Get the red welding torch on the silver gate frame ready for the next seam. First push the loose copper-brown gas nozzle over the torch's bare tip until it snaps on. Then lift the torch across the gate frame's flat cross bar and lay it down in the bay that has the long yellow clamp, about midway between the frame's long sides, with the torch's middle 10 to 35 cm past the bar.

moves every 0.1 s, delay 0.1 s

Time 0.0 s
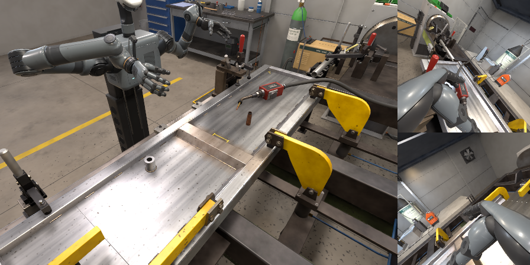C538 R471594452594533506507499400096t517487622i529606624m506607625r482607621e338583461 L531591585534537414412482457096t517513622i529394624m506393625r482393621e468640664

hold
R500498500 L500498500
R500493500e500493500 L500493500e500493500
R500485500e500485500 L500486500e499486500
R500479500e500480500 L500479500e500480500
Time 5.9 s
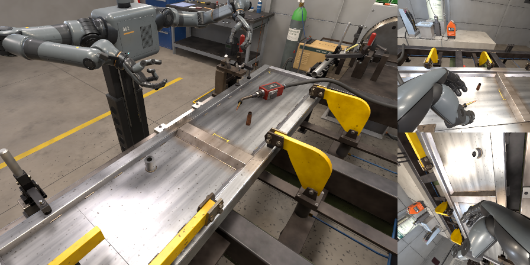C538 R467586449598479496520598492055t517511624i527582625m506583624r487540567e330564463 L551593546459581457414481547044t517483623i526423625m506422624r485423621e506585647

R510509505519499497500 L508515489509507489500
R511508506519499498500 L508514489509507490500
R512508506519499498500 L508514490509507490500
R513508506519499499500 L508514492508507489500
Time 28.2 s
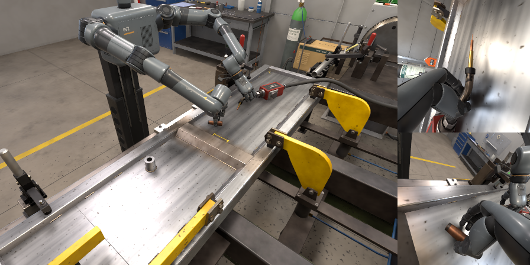C538 R524662485499600496516504599035t517520624i526572625m506572625r487540566e444583473 L572665539538588528454493588003t517465623i524448624m506443625r486441621e521579623

R499485499502509499500
R499489500504515498500
R498492500506519498500
R498494499506521498500e482487478
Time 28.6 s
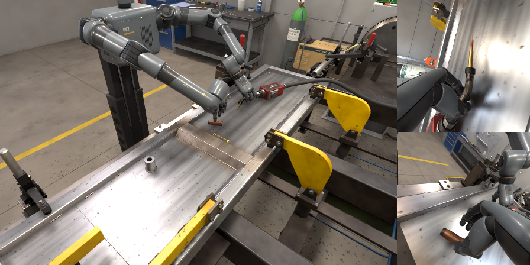C538 R524657485500600500531500595035t517521624i526572625m506572625r487540566e438576465 L572665539538588528454493588003t517465623i524448624m506443625r486441621e521579623

R498495499506523498500e481487479
R498495500507523498500
R498496500507523497500
R498497500506522497500
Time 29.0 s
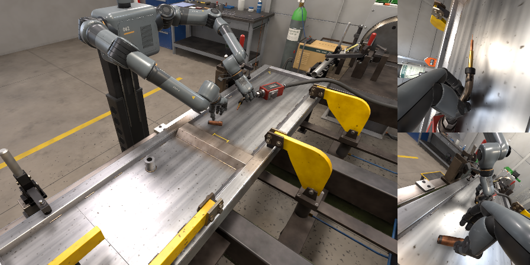C538 R524655485504600509561491579035t517521624i526572625m506572625r487540566e429572456 L572665539538588528454493588003t517465623i524448624m506443625r486441621e521578623

R498497500506522498500
R499497500506522498500
R498497500506523498500
R498497500506523498500
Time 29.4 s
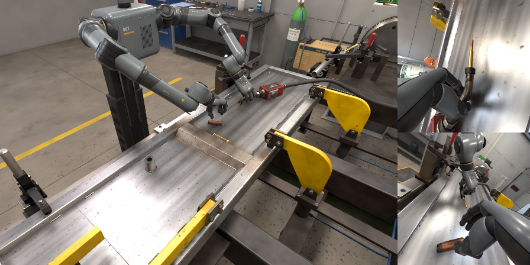C538 R524654485511598515583483553035t517521624i526572625m506572625r487540566e422571451 L572665539538588528454493588003t517465623i524448624m506443625r486441621e521578623

R498498500506523498500
R498498500506523497500
R498498500506522497500
R498498500506522498500
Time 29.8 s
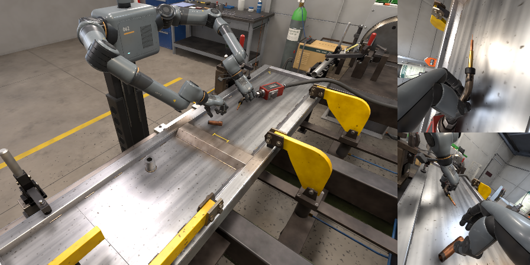C538 R524653485520596519595477520035t517521624i526572625m506572625r487540566e415572447 L572665539538588528454493588003t517465623i524448624m506443625r486441621e521578623

R498499500506523498500
R498499501506523498500
R497500501506523498500
R498499501506522498500
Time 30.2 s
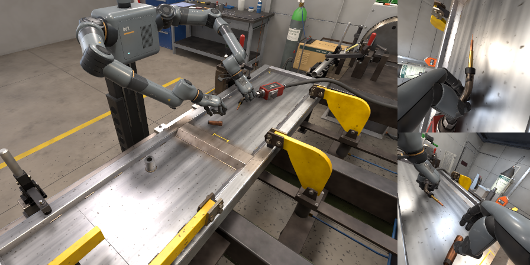C538 R524653485530594519595474480035t517521624i526572625m506572625r487540566e412577446 L572665539538588528454493588003t517465623i524448624m506443625r486441621e521578623

R498500501506522498500e500509501
R498501501506523498500
R498500501505523498500
R498501501505522499500
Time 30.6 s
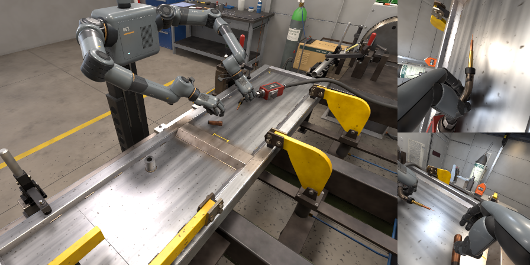C538 R523653485537591517584475451035t517521624i526572625m506572625r487540566e412582447 L572665539538588528454493588003t517465623i524448624m506443625r486441621e521579623

R497502501506523499500
R497502501506523498500e510514508
R498501501506523498500
R498502502506522499500
